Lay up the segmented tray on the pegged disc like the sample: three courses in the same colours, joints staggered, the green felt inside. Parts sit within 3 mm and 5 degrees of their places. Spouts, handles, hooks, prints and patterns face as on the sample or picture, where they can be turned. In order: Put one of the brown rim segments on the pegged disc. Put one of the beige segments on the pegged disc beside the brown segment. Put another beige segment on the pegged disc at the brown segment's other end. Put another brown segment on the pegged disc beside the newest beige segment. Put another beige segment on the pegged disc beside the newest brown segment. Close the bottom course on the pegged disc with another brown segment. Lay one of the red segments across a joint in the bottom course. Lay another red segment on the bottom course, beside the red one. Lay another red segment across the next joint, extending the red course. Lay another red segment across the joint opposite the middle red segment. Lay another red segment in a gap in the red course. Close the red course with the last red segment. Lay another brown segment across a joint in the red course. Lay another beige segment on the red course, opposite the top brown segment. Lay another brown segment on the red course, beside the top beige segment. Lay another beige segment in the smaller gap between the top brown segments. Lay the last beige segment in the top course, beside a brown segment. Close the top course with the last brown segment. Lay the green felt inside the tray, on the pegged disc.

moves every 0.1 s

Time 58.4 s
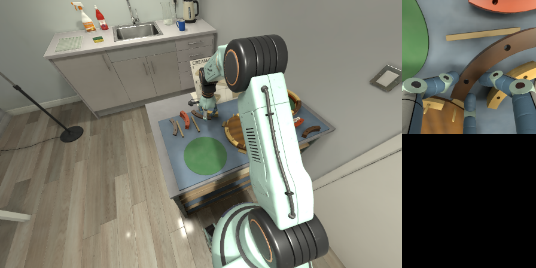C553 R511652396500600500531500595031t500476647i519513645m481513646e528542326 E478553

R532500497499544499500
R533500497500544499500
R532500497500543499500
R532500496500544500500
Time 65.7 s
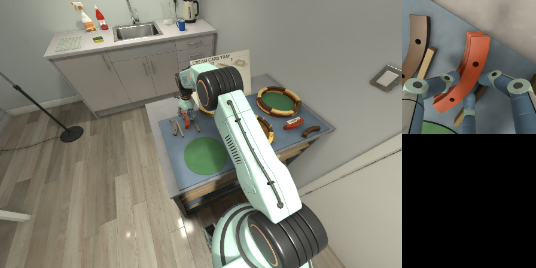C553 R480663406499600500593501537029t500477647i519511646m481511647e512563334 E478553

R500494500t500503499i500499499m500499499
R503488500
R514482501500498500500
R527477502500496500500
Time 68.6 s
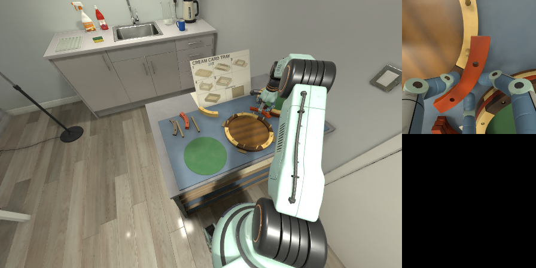C553 R592655412500600500560500580029t500477647i519512646m481512646e568558336 E478553

R494502494
R497503498
R499505499
R499505500
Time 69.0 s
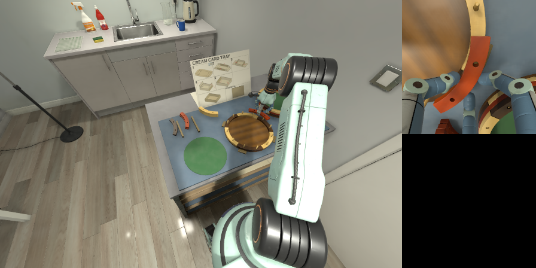C553 R591656410500600500560500580029t500477647i519512646m481512646e567556336 E478553

R500506500
R500509500
R500512500
R500512501
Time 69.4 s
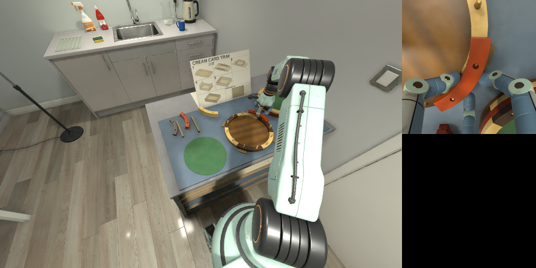C553 R591661410500600500560500580029t500478647i519512646m481512646e568558337 E478553

R500511501
R500507500
hold
hold
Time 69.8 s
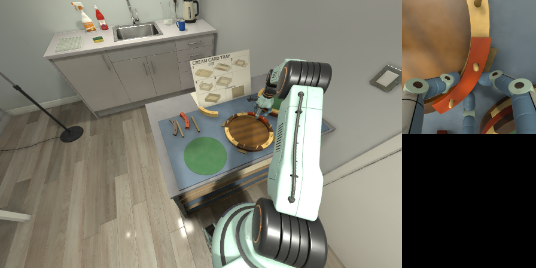C553 R591664410500600500560500580029t500478647i519512646m481512646e568560338 E478553

R500499500t500502499m500498500
R500498500t500501500i500499500m500499500
R500494500t500499500i501501500m499501500
R501490500500499500500t500497500i503502500m497502500
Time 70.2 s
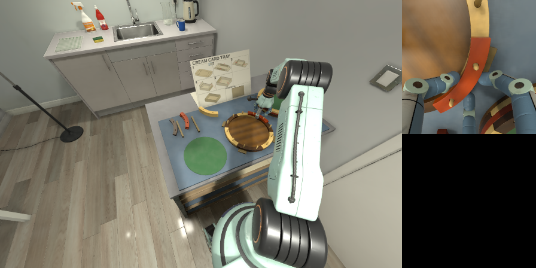C553 R591663410500600500560500580030t500477647i519512646m480512646e568559337 E478553

R509483497500494500500t500495500i505503500m495503500
R520479493500488500500t500485499i512506500m488506500
R535482488500478501500t500488500i511505501
R548489484500470501500
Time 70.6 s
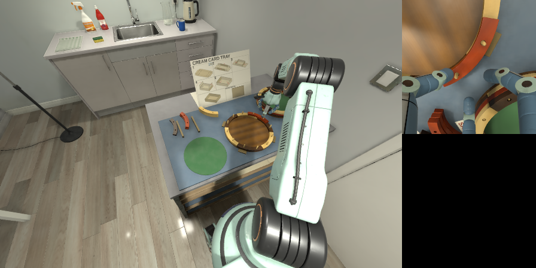C553 R597655408500600500549500587048t500467647i527516646m473516646e572556334 E478553

R555495482501466500500
R555499481500466500500
R555500481500465500500
R553501482501466499500
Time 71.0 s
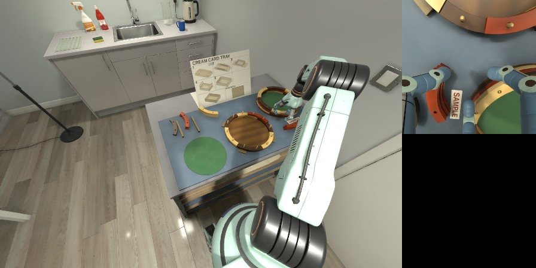C553 R624654399499600500494500600058t500463647i532518647m468518646e584557330 E478553

R546502484501471499500
R536504487500477500500
R524504492500484499500
R514505496500490499500
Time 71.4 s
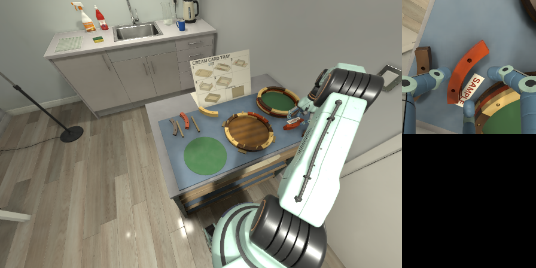C553 R640655393500600501459499591058t500463647i532518647m468518646e593561328 E478553

R506502498
hold
R500500500
hold
hold
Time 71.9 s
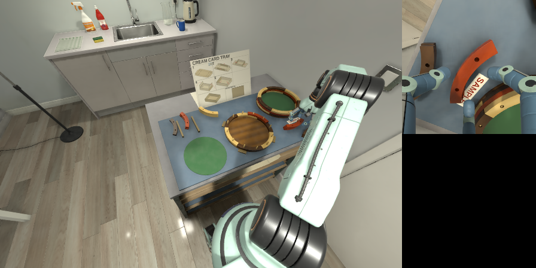C553 R642656393500600500455500590058t500463647i532518647m468518646e594562328 E478553

hold
R500509501t500505500i496498500m504498500
R501517501
R501517501t500501500i499500500m501500500
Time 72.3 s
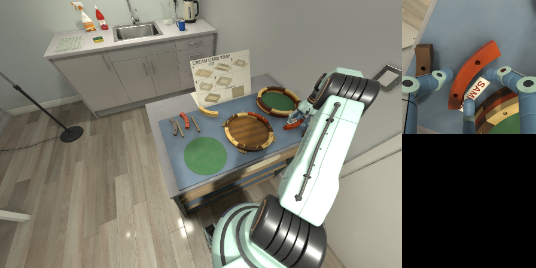C553 R642659393500600500456500590052t500466647i530517647m470517646e594564329 E478553

R501512501t500503499i496498499m503498499
R500508499499499500500t500501500i499500500m500500501
Rt500503499i497498499m503498499
R501500499500500500500t500502500m502499500
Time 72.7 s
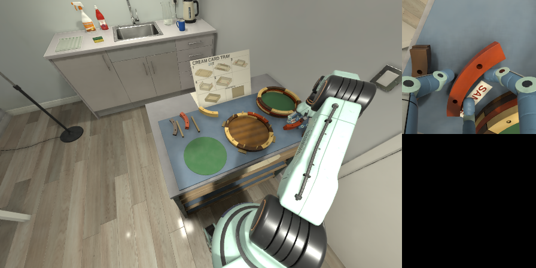C553 R642663393500600500455500589048t500469646i527516646m472516646e595567329 E478553

Rt500499500i500500501m501500500
R500500500i501500501
Rt500499500
Rt500506500i495497500m504497500
Rt500510500
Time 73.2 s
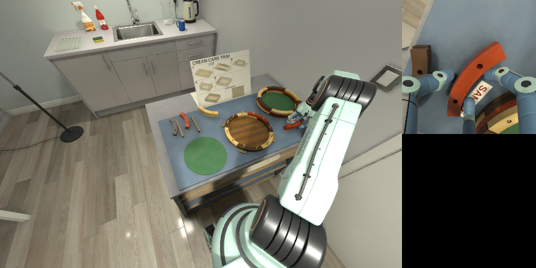C553 R642663393500600500455500589046t500469646i527515647m473516646e595567329 E478553

Rt500504500
Rt500504500i495497500m504498500
Rt500499500m504498500
Rm504498500
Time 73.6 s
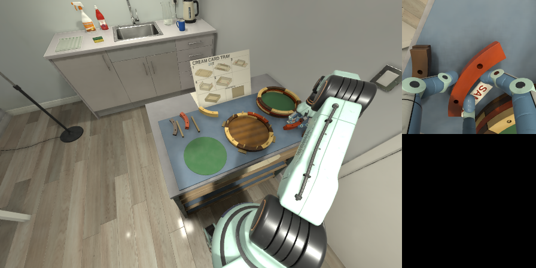C553 R642663393500600500455500589035t500474647i521513647m478513647e595567329 E478553

Rt500502499i497498498m502498499
hold
R500499500t500504499i498498499m501499499
R500494500
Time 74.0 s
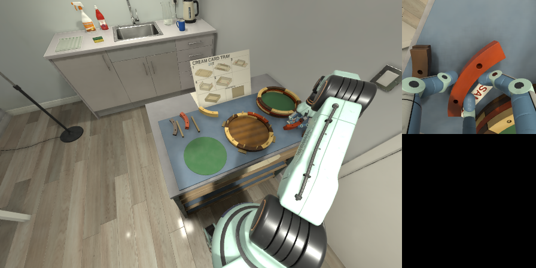C553 R642663393500600500455500589032t500474646i519512646m480512646e595567329 E478553

R498487499500499500500
R487480495500492500500
R474477491500483500500
R459480486500474500500
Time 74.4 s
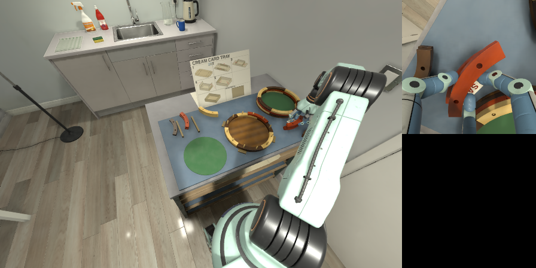C553 R636655391500600500444500583032t500475646i519512646m480513646e590557327 E478553

R447487481500466500500
R443494479500463500500
R443499480500463501500
R450502482499467501500
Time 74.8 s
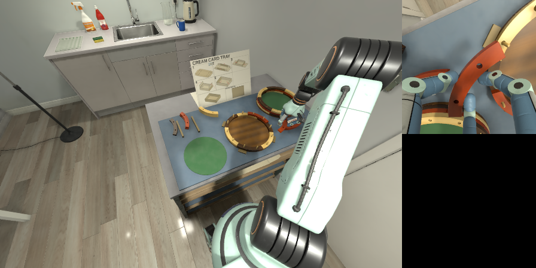C553 R612652382500600501409500542032t500475646i519512646m480513646e577540321 E478553

R459503485499473501500
R471504489499481501500
R484504494500490500500
R493502498500495500500
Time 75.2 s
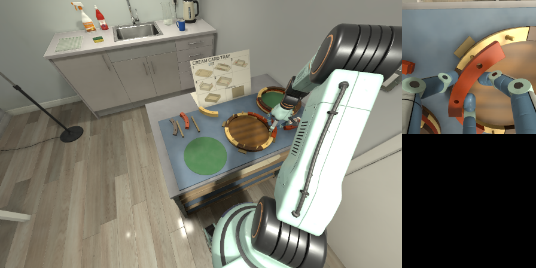C553 R599654377500600500401500513032t500475646i519512646m480513646e570535318 E478553

hold
hold
hold
R504504503500502501500
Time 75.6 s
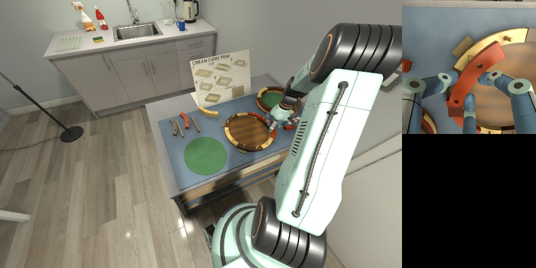C553 R599654377500600500401500512032t500475646i519512646m480513646e569535319 E478553

R507506505500503501500
R507506505500503500500
R504505503
R502505501
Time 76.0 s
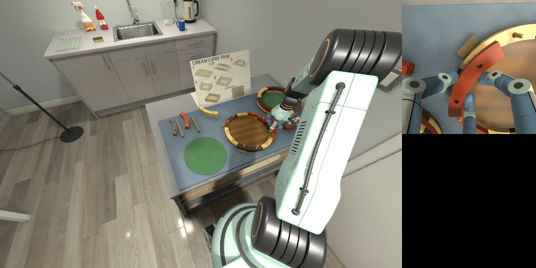C553 R601657379500600500401500515032t500475646i519512646m480513646e571538321 E478553

R501504500
R500504500
R500506500
R500509500
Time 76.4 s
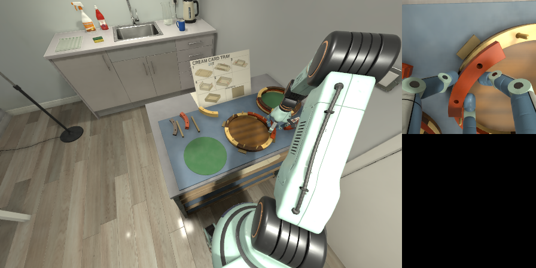C553 R601659379500600500401500515032t500475646i519512646m480513646e572539322 E478553

R500511499
R501512499
R501511500
R500507500
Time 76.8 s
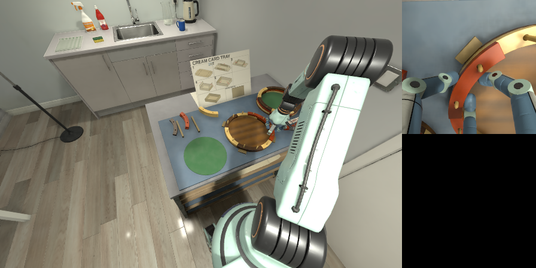C553 R601664379500600500401500515031t500475646i518512646m480513646e573541323 E478553

R500503500
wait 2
Rt500501500i501499500m499499500
R500498500t500495500i506502500m494502500
R500494500t500489500i512505500m489505501
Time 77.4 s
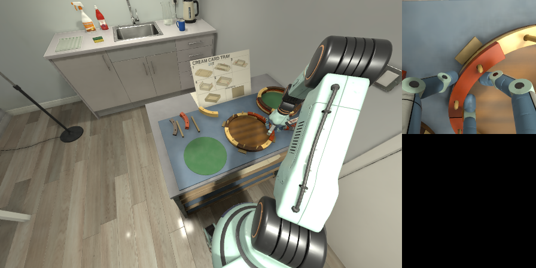C553 R601663379500600500401500515037t500473646i521513646m478514646e573542324 E478553

R500488500t500488500i513506500m488505501
R501477500
R504468502500503500500
R521471508500514500500
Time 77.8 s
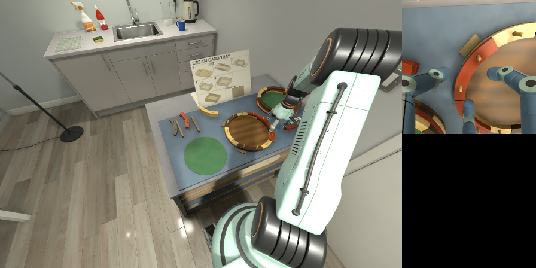C553 R602654379500600500401500517058t500462647i532518646m468518647e571537320 E478553

R540480514500526500500
R551491518499534500500
R554498519499537500500
R555505519500537500500
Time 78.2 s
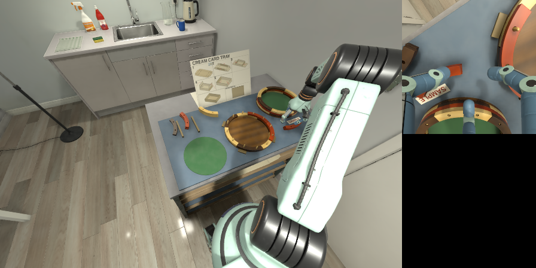C553 R625649387499600499425500566059t500462647i532519646m467519647e582545323 E478553

R553511518500536500500
R541519514500528499500
R529524510501520499500
R515521506501511499500
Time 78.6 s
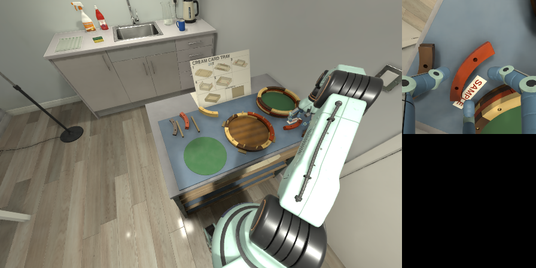C553 R641657393499600500455500589059t500462647i532519646m467519647e593562328 E478553

R505514502
R501507501
R500503500
R500501500500500500500
